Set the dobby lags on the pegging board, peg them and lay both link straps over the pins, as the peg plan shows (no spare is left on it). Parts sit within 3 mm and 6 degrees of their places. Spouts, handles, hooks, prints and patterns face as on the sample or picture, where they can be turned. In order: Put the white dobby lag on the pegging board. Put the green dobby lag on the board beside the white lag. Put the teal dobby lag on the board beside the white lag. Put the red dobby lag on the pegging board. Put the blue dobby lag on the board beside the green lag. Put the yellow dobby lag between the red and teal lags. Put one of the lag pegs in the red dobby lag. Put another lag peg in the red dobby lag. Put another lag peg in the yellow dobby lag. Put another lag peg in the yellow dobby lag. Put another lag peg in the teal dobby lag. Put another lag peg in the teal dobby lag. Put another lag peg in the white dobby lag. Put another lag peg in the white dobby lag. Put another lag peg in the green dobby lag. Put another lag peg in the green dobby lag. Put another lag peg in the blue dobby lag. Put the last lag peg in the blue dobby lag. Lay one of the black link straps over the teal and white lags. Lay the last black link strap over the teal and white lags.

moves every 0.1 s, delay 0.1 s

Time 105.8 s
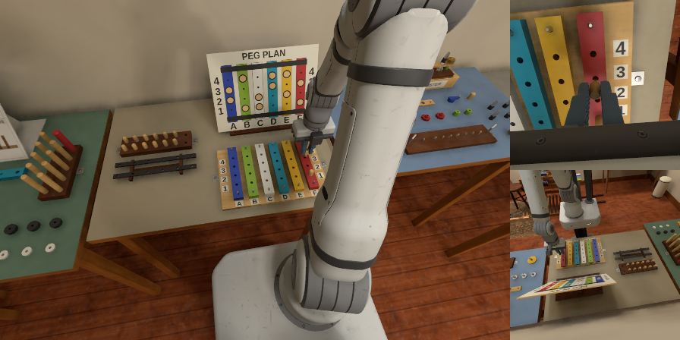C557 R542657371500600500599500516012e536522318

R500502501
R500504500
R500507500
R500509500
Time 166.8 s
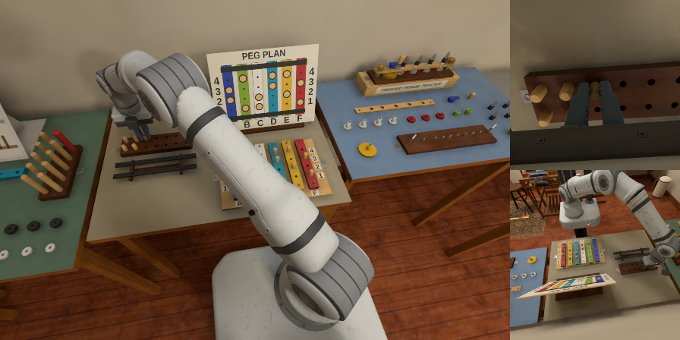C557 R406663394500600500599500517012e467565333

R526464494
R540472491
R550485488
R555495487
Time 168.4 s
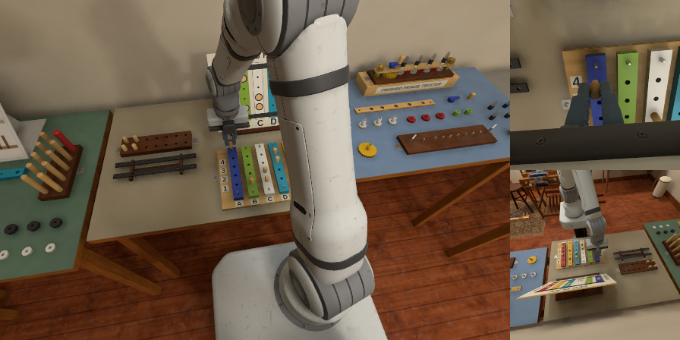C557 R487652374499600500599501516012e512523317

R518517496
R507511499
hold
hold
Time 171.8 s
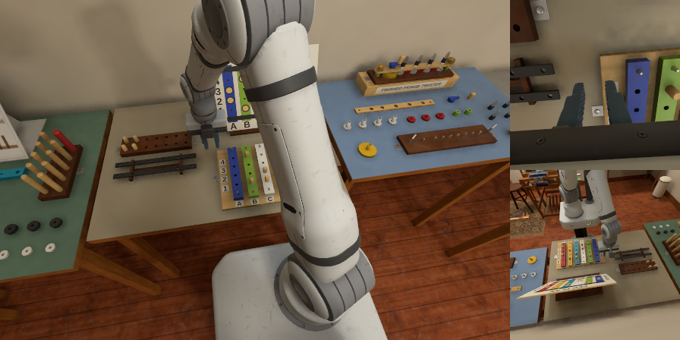C557 R461655376501600500599499516023e496532322

R445500505
R445500505
R445500506
R445500506
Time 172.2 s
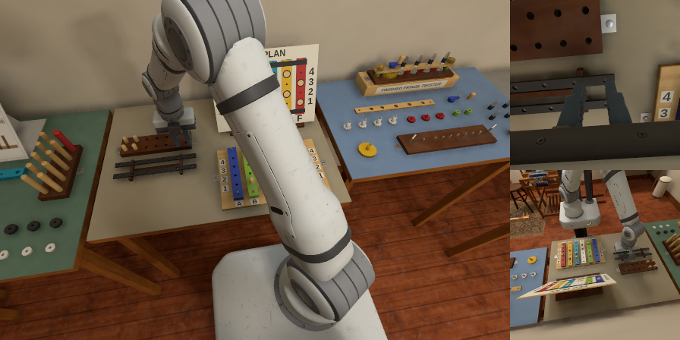C557 R441655378501600500599499516023e487537323

R445500506
R445500506500499501500
R445502506
R447506505
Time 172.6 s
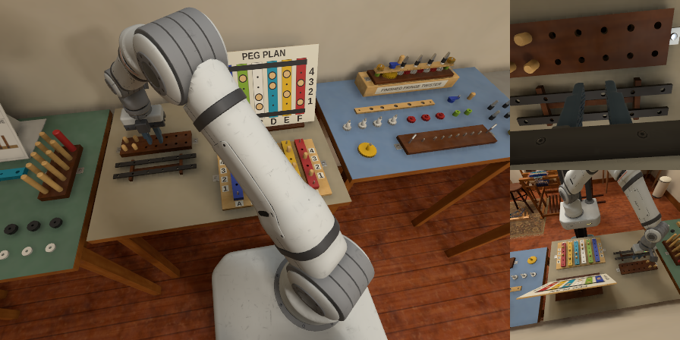C557 R415655382501600500599499517023e471552326

R458515504
R472523503
R487522502
R496516501
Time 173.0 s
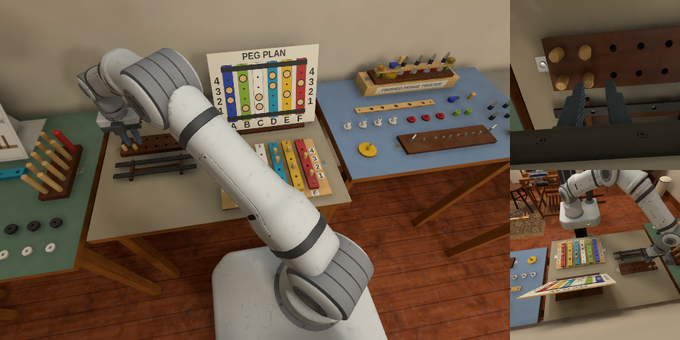C557 R399662383501600500599499517023e463565329

R500507500
hold
hold
hold
hold
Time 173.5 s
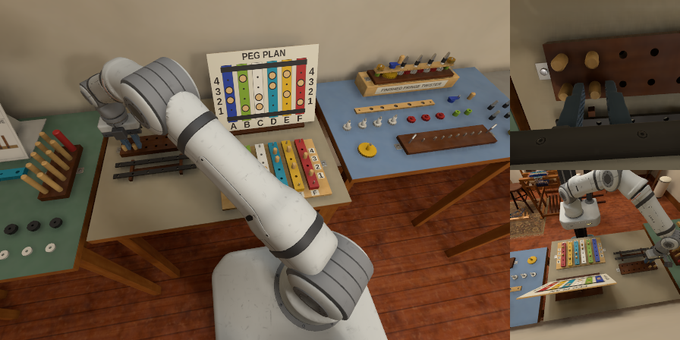C557 R399665383500600500599500517023e463566329

R500500500500500500476
hold
hold
hold
hold
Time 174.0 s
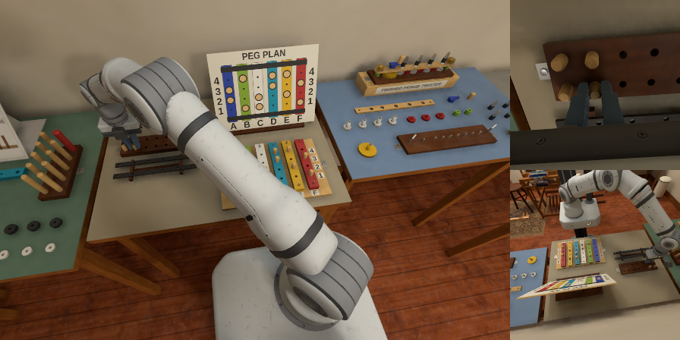C557 R399665383500600500599500517013e463566329

hold
R500495500
R500486500
R507474498
R519465493
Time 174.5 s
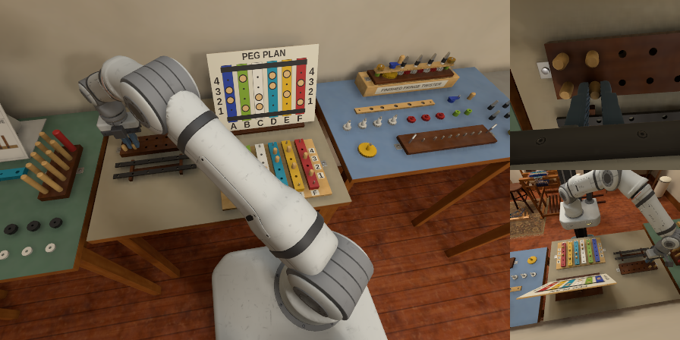C557 R399661383500600500599500517012e464562328

R533467489
R545478485
R552491483
R554497481
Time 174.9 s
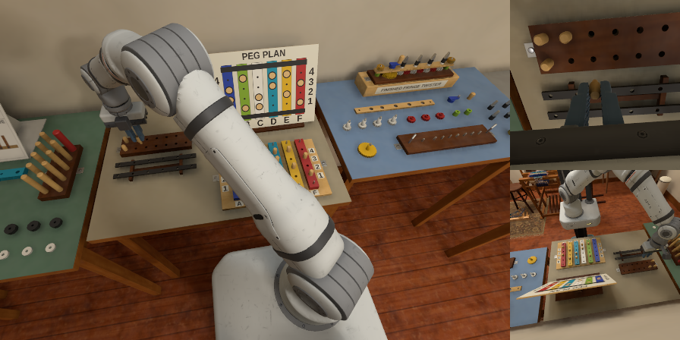C557 R414650378500600500599500517012e476545322

R555499481
R555500482
R555500482
R554500482
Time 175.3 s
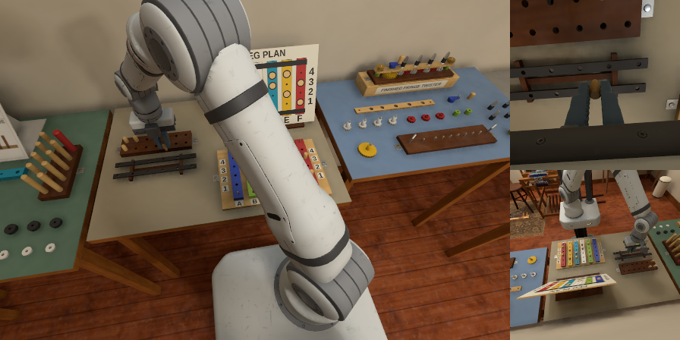C557 R436650371500600500599500517012e489532317

R554500482
R555500482
R555500482
R555500482
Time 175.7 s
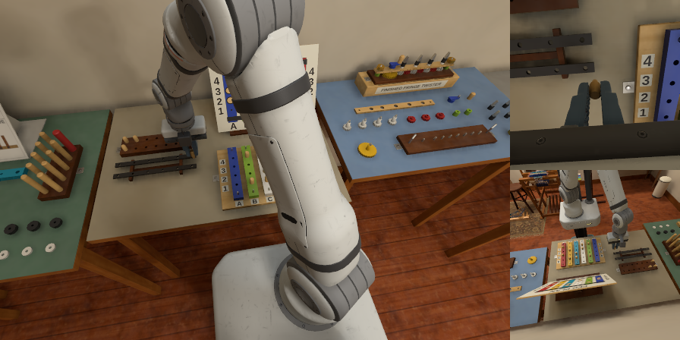C557 R459650363499600500599501517012e501524311

R553503482
R552508483
R542514486
R526517492
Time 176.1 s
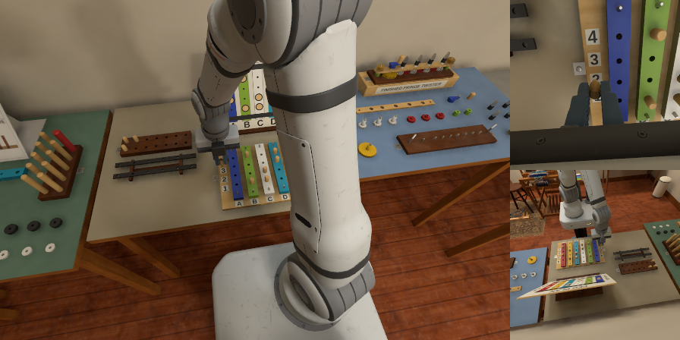C557 R481652355499600500599501517012e511519307

R511515496
hold
R501501500501501500500
R500499500
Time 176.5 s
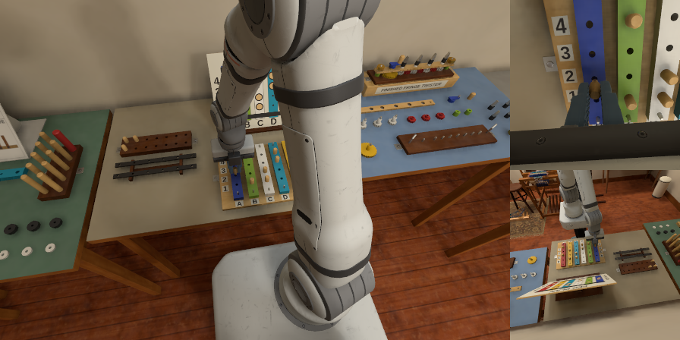C557 R486657354500600499599500517012e510520309

hold
hold
R499502500
R499505500500500499500
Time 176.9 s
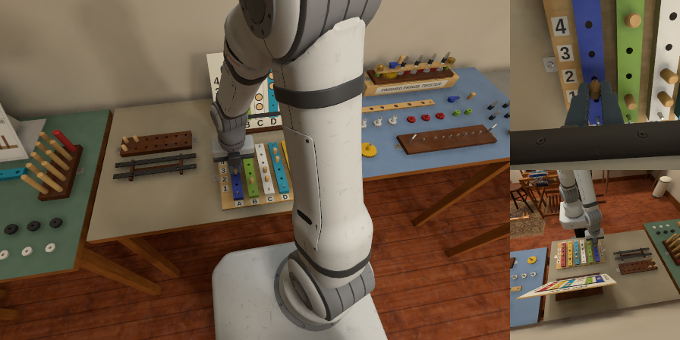C557 R486657354500600500599500516012e510520309

R499507500
R500508500
R500509500
R500510500
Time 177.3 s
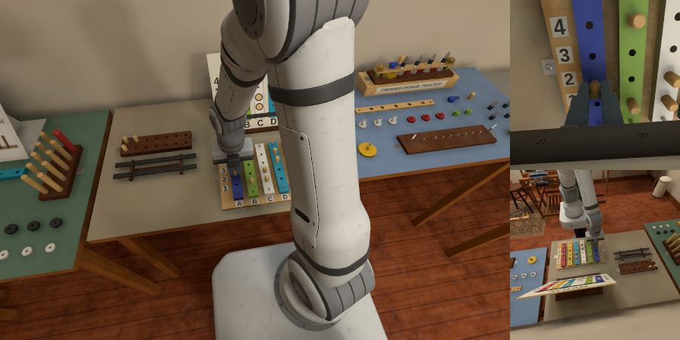C557 R485660354501600500599499516012e508522311

R500512499
R501513499
R501512499
hold
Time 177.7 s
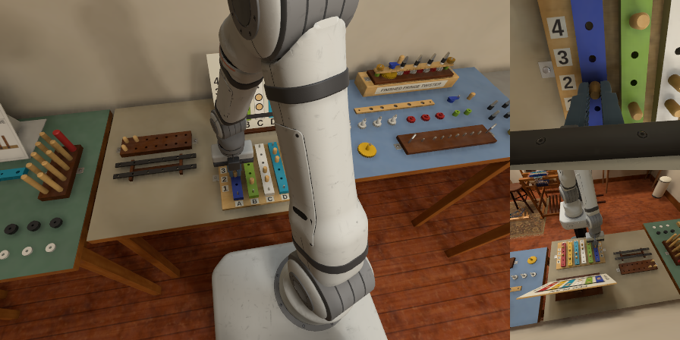C556 R485663354500600501599500516013e507523313

hold
R501504499
R501501499500500500510
R501501499500500500507
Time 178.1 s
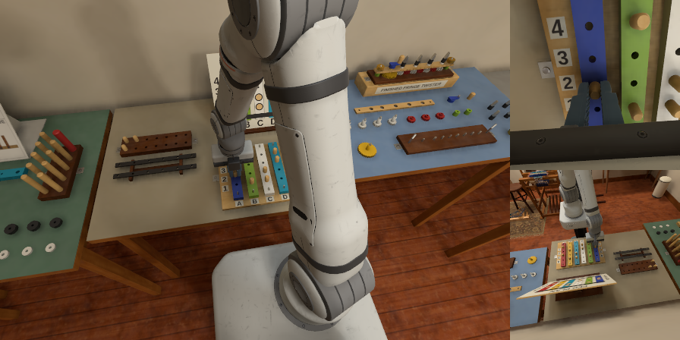C557 R485662354500600501599500516012e508523313

hold
R500500500
R500498500
R500490500
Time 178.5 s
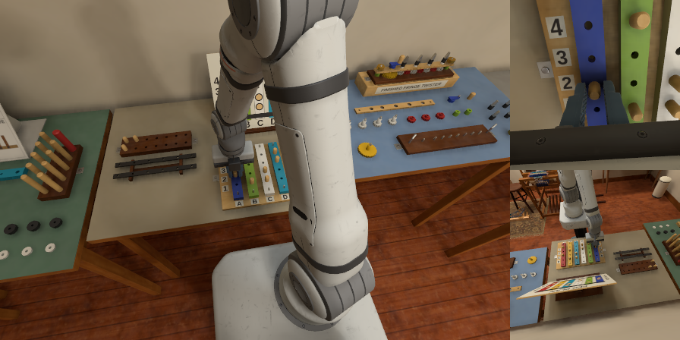C557 R486663353500600501599500516019e508523313

R497483501500500500504
R481482508
R464485515
R453492520
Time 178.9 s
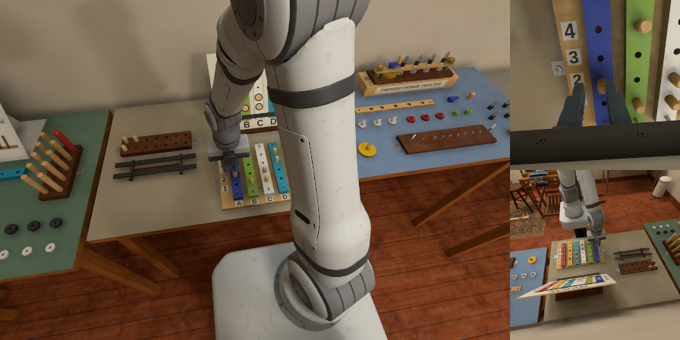C557 R478656357501600501599499516023e507522310

R450496522
R449499522
R448500522
R449500522
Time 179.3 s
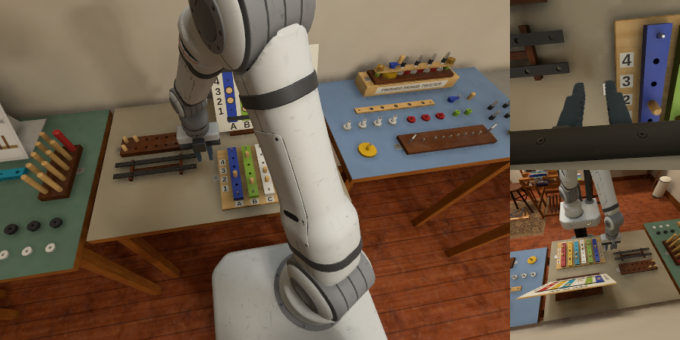C557 R457655366501600501599499516023e496528315

R449500522500500501500
R449500522
R449500522
R449500522
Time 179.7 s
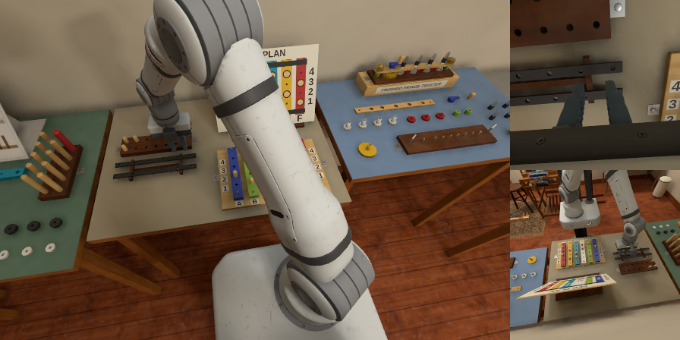C557 R436655375501600500599499516023e485538321

R449500522
R449500522500499501500
R449500522
R449502522
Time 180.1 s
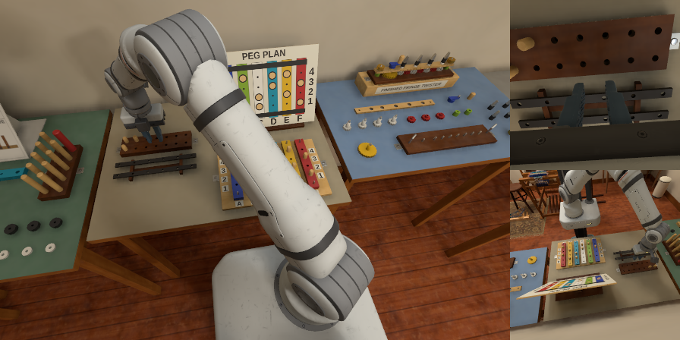C557 R415655385501600500599499517023e473552327

R451505521
R461515517500500501500
R473523511
R487522506
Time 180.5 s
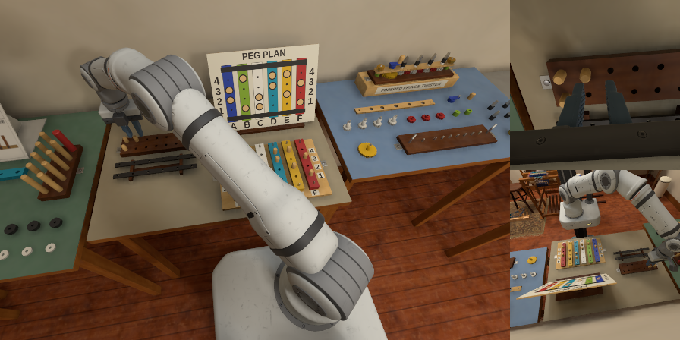C557 R398661392500600500599500517023e463570333

R496514502
R500506501
hold
hold
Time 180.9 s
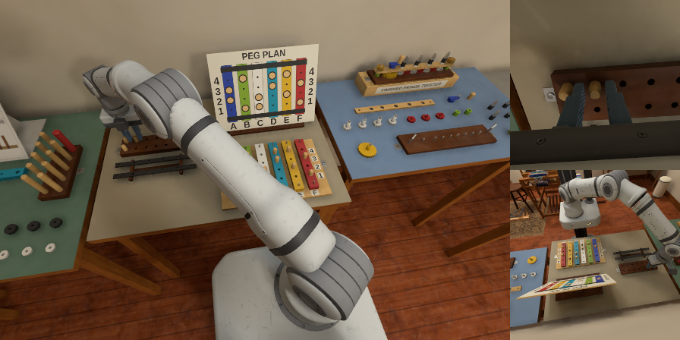C557 R397665392500600500599500517023e462574333

hold
hold
hold
R500500500500500500476
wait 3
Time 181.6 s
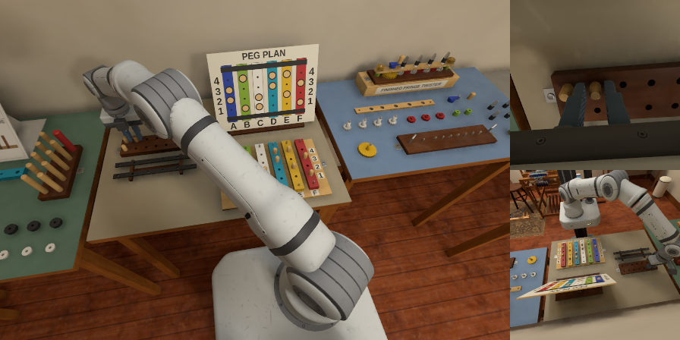C557 R397665392500600500599500517014e462574333

hold
hold
R500495500
R500486500
R507474497
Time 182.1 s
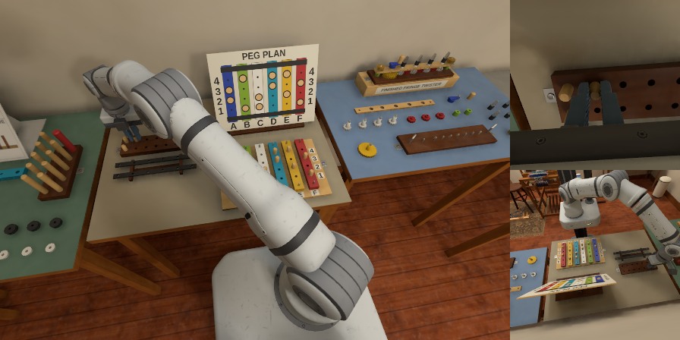C557 R397664392500600500599500517012e462572333

R518465493
R533467489
R545479485
R552491482
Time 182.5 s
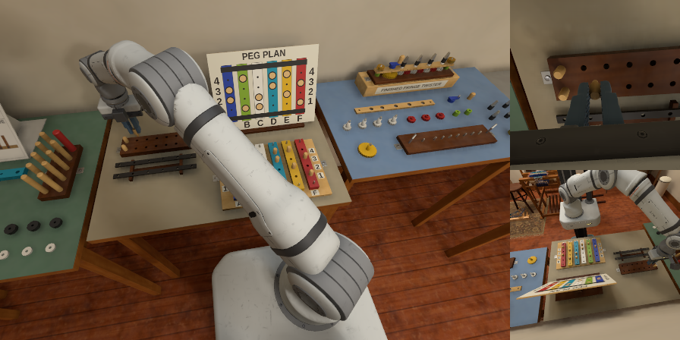C557 R407651389499600500599501517012e471555329

R554497481
R555499481
R555500481
R555500482
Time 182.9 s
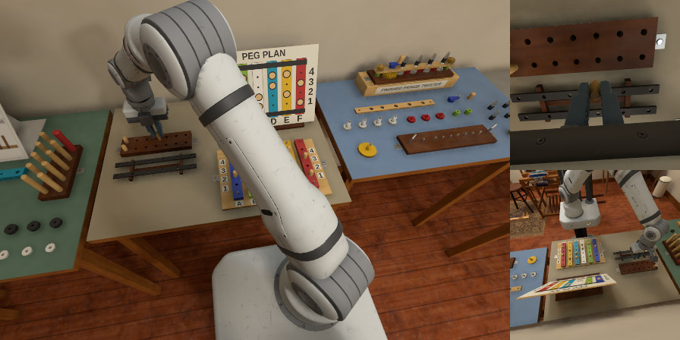C557 R429650381499600500599501517012e484539323

R555500482
R555500481
R555500481
R554500481
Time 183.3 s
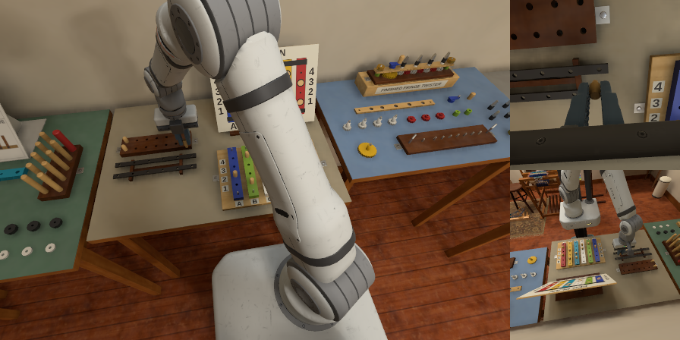C557 R452650373499600500599501517012e497529317

R554500482
R553503482500501499500
R552508483
R542513486500500499500
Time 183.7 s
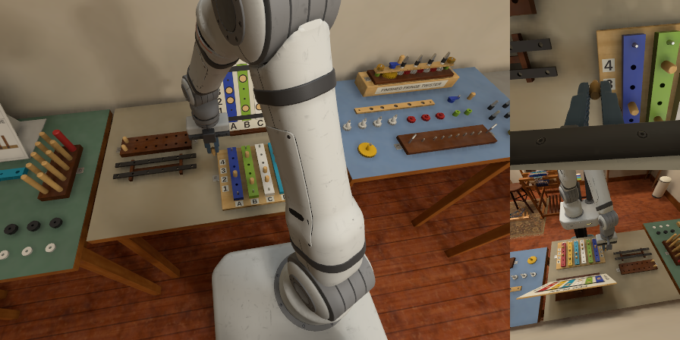C557 R474651366499600500599501516012e507522312

R526517492
R511515496
hold
R501501499
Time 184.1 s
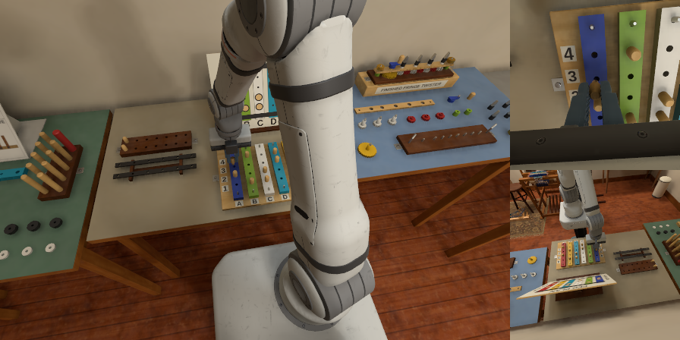C557 R484657362500600500599500516012e509523313

hold
hold
R500502501
R500504500501500500500
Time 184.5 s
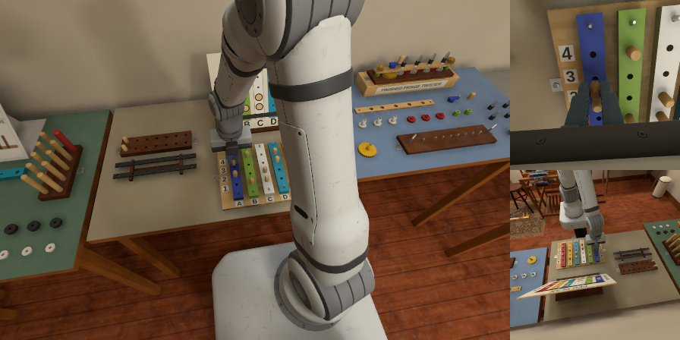C557 R484657362500600500599500516012e509523314

R500507500
R500508500
R501509500
R501510500
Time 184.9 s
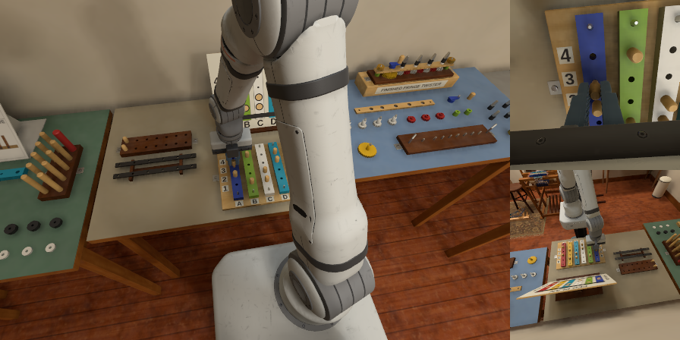C557 R484660362500600501599500517012e508524316

R501512499
R500514499
hold
hold
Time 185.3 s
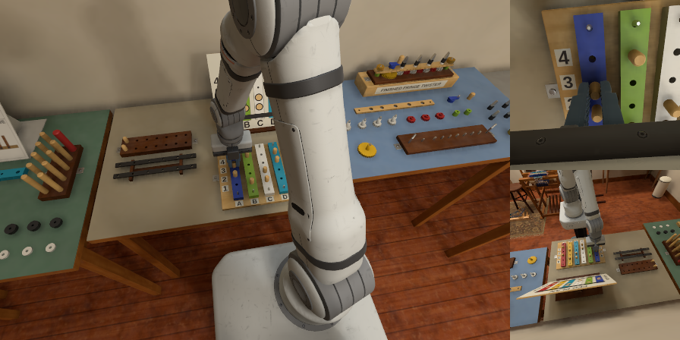C556 R484662362500600501599500517013e507525317

hold
R501504499
R501501499499500500510
R501501499499500500507
hold
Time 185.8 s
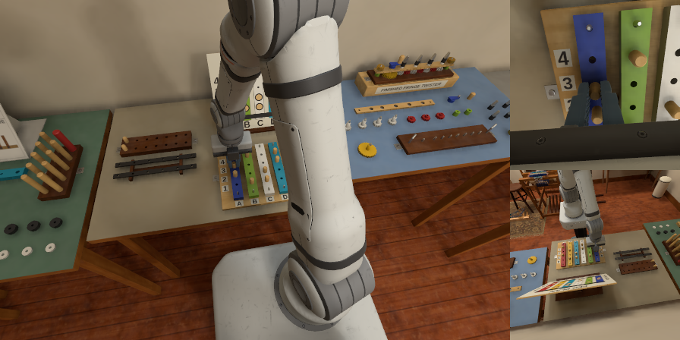C557 R484662362500600501599500517014e507525317

hold
R499498500
R499490500
R497483500500499500509
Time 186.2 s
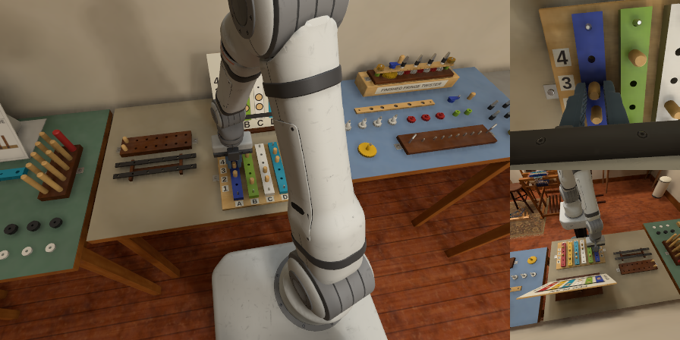C557 R484663362500600500599500517019e507525317

R485481499500493500500
R471486499500487500500
R466492499500483500500
R469496499500482500500
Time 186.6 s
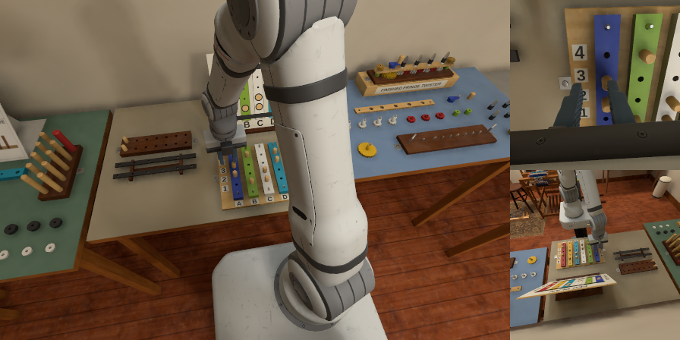C557 R476656362500600500596500529028e505523313

R472498499500481500500
R474500499500481500500
R476500499500480500500
R477500499500481500500
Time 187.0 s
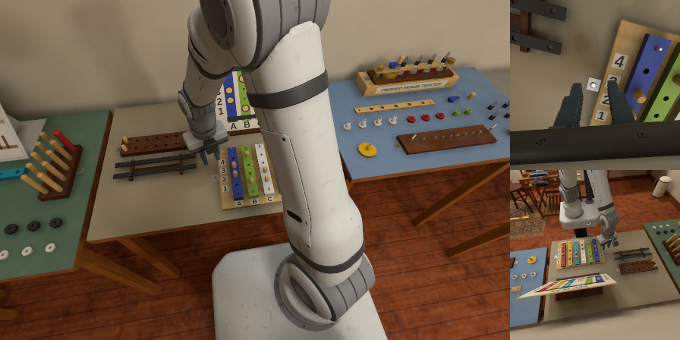C557 R465655362500600500584500554028e500525313

R478500499500481500500
R478500499500481500500
R479500499500481501500
R479500499500480501500
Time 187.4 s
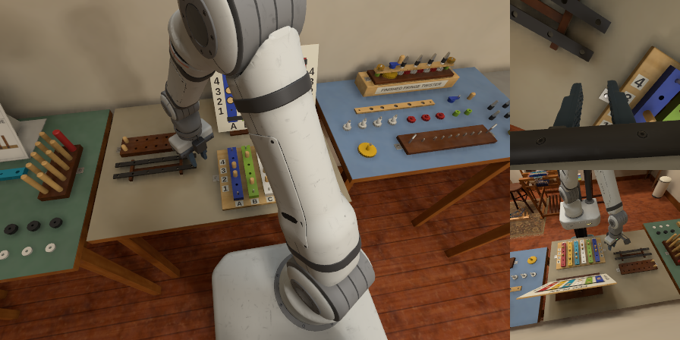C557 R456655361500600500566500575028e495527313

R479500499500480500500
R478499499500481500500
R478500499500481500500
R478500499500481500500
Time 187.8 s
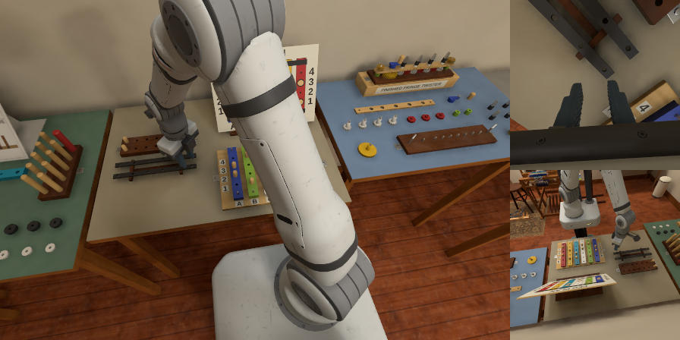C557 R447655361500600500543500590028e491530314

R477500499500481500500
R477500499500481500500
R476500499500481500500
R474500499500481501500
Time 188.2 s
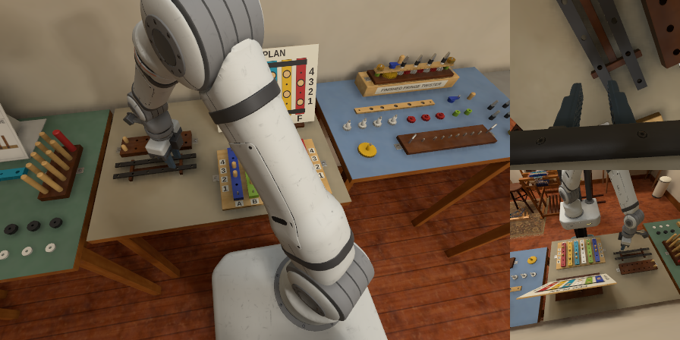C557 R437655361500600500516500599028e485533314

R470501498500481500500
R469503499500481500500
R472506499500486500500
R479507500500492501500
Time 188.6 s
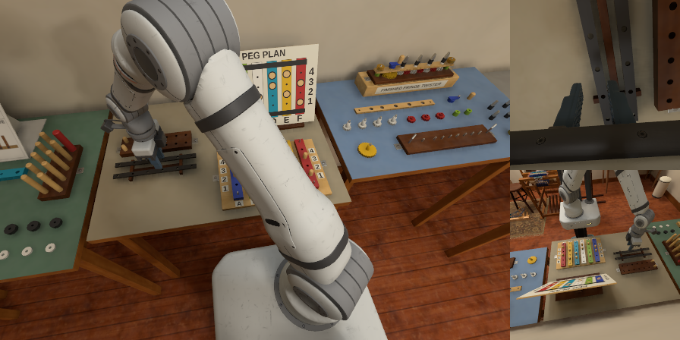C557 R425656360501600500489500599028e478538315

R489504500500496501500
R496501500
hold
hold
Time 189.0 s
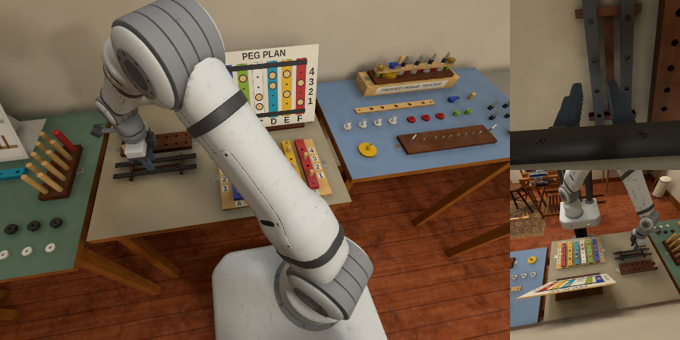C557 R420658360500600500484500599028e476539315

R501507500
R501513500
R500521500
R499523501
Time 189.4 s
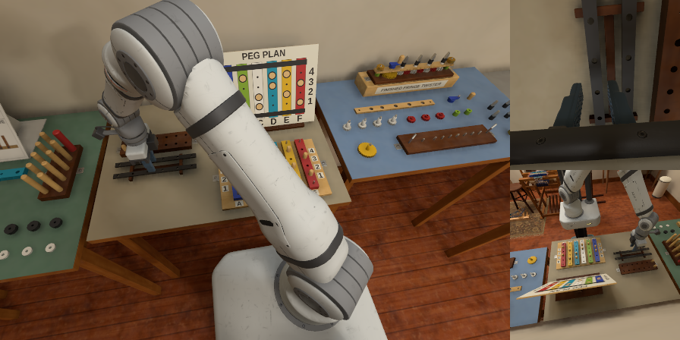C557 R421661360500600500484500599028e475541317

R500520501
R500512501501500500500
hold
R500501499
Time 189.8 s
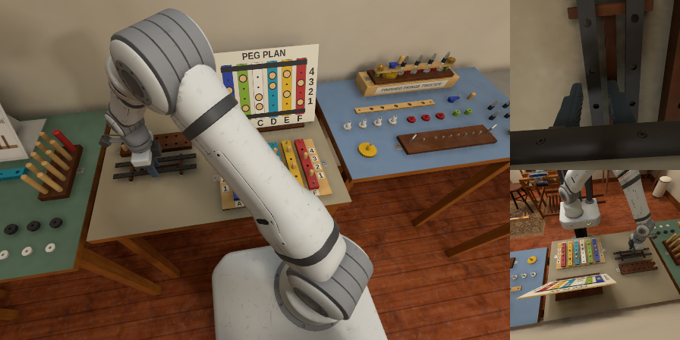C557 R421668361500600500484500599028e472544318

hold
R500500500500500500479
hold
hold
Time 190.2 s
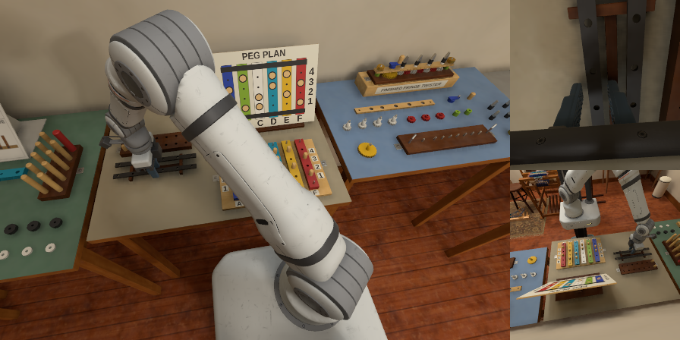C557 R421669361500600500484500599026e472544318

hold
hold
hold
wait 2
R501490500
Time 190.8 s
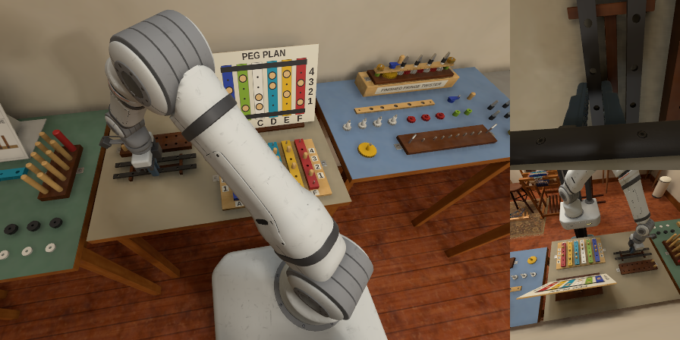C557 R421669361500600500484500599015e472544318

R503480500
R514470503
R527467507
R541474511
